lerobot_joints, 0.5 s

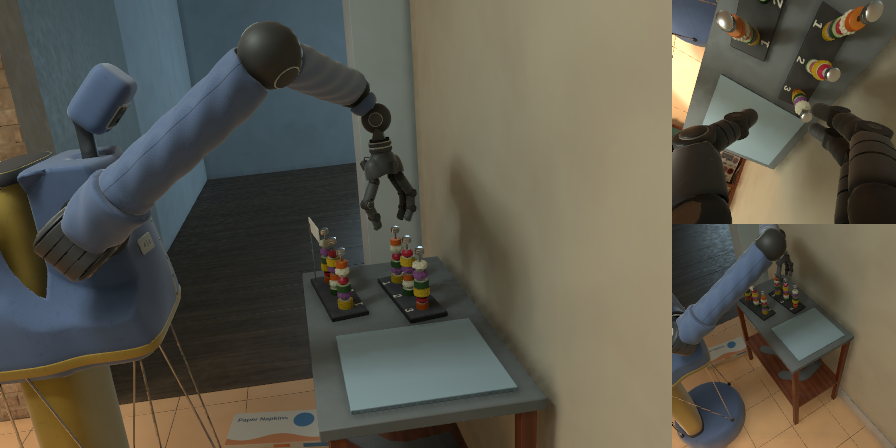R joints 129 11 -118 94 -72 32 139, 779 26 287, 6 -7 -100, 87 50 2, 69, tips 0 -47 177, 15 45 178, -15 46 178. Torso joints 613. Base. Camera 556 -1371 736, 5 95 -31, 99 -8 -9
{"j1.pos": 128.6, "j2.pos": 10.9, "j3.pos": -117.6, "j4.pos": 94.0, "j5.pos": -72.2, "j6.pos": 31.8, "j7.pos": 138.9, "grip.pos": 46, "thumb_x.pos": 0.0, "thumb_y.pos": -46.6, "thumb_z.pos": 176.7, "index_x.pos": 15.2, "index_y.pos": 45.1, "index_z.pos": 178.0, "middle_x.pos": -15.2, "middle_y.pos": 45.6, "middle_z.pos": 178.3, "t1.pos": 613.0, "forward.pos": 0.0, "left.pos": 0.0, "turn_left.pos": 0.0}

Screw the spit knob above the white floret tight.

{"j1.pos": 132.9, "j2.pos": 10.6, "j3.pos": -117.5, "j4.pos": 100.1, "j5.pos": -70.1, "j6.pos": 31.5, "j7.pos": 125.5, "grip.pos": 46, "thumb_x.pos": 0.0, "thumb_y.pos": -46.0, "thumb_z.pos": 176.8, "index_x.pos": 15.2, "index_y.pos": 44.7, "index_z.pos": 178.2, "middle_x.pos": -15.2, "middle_y.pos": 46.7, "middle_z.pos": 178.3, "t1.pos": 612.2, "forward.pos": 0.0, "left.pos": -0.1, "turn_left.pos": 0.0}
